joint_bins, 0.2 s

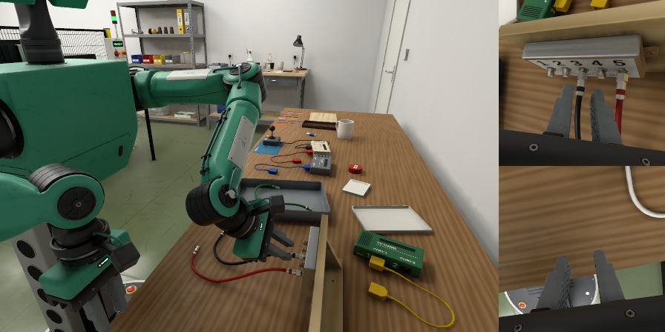R joints 114 69 -122 138 -96 76 -110, 406 -299 126, 9 0 -100, -5 -100 0, 26. L joints 97 -5 -114 84 62 -94 -97, 635 -58 108, 58 42 -70, 0 -86 -51, 19. Torso joints 599. Base. Camera 694 -524 511, -26 87 -41, 96 29 0

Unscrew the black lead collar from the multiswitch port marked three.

128 128 128 128 128 128 128 61 124 130 125 124 124 133 126 43 128 128 128 128
